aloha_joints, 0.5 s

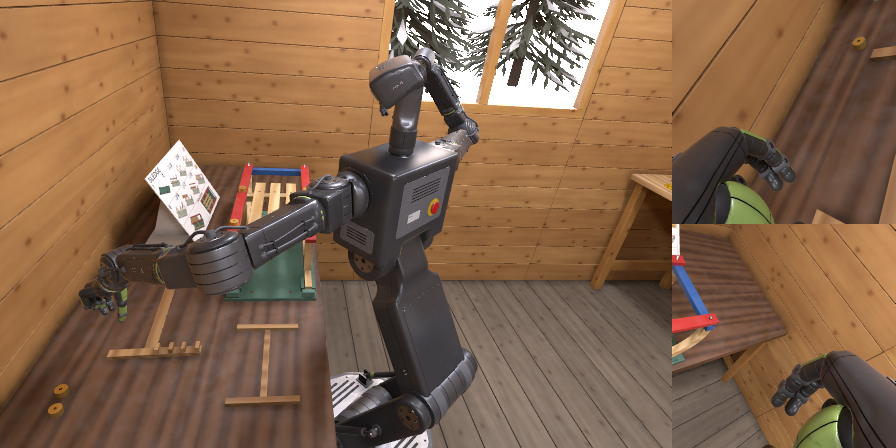R joints 85 77 -30 114 84 -114 38, 359 -402 479, 0 0 -100, 98 -18 0, 34, tips 15 22 125, 24 71 126, 6 72 126, -10 40 66, -22 39 60. L joints 80 104 -102 94 88 -30 4, 350 613 135, 1 0 -100, -97 -23 -1, 35, tips 15 -22 124, 24 -72 125, 6 -72 125, -10 -40 66, -22 -39 60. Torso joints 457. Base. Camera -521 816 831, 59 -65 -48, -71 -70 7
[1.392, 1.820, -1.787, 1.638, 1.542, -0.526, 0.072, 0.37, 0.015, -0.022, 0.124, 0.024, -0.072, 0.125, 0.006, -0.072, 0.125, -0.010, -0.040, 0.066, -0.022, -0.039, 0.060, 1.489, 1.348, -0.525, 1.985, 1.471, -1.993, 0.662, 0.36, 0.015, 0.022, 0.125, 0.024, 0.071, 0.126, 0.006, 0.072, 0.126, -0.010, 0.040, 0.066, -0.022, 0.039, 0.060, 0.457, 0.000, 0.000, 0.000]

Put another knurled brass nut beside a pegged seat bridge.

[1.319, 1.717, -1.850, 1.439, 1.084, -0.552, 0.949, 0.37, 0.015, -0.022, 0.124, 0.024, -0.072, 0.125, 0.006, -0.072, 0.125, -0.010, -0.040, 0.066, -0.021, -0.039, 0.060, 1.490, 1.348, -0.525, 1.985, 1.470, -1.994, 0.662, 0.36, 0.015, 0.022, 0.125, 0.024, 0.072, 0.126, 0.006, 0.071, 0.126, -0.010, 0.040, 0.066, -0.021, 0.039, 0.059, 0.457, 0.000, 0.000, 0.000]
